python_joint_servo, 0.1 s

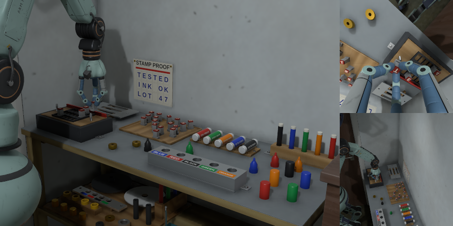R joints -20 10 123 -5 38 -83, 348 136 122, 0 1 -100, -29 96 1, 13, tips 0 -13 146, 13 7 146, -14 7 146. Torso joints 238. Base. Camera -409 -1071 517, 65 70 -29, 74 -68 1
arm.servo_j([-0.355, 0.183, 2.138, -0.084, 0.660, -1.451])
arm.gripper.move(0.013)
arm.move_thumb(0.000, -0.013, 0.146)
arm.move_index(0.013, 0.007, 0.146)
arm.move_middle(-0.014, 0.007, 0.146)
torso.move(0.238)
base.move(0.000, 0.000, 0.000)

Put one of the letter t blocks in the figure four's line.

arm.servo_j([-0.495, 0.171, 2.174, -0.103, 0.645, -1.240])
arm.gripper.move(0.000)
arm.move_thumb(0.000, -0.005, 0.142)
arm.move_index(-0.001, 0.003, 0.139)
arm.move_middle(0.000, 0.001, 0.138)
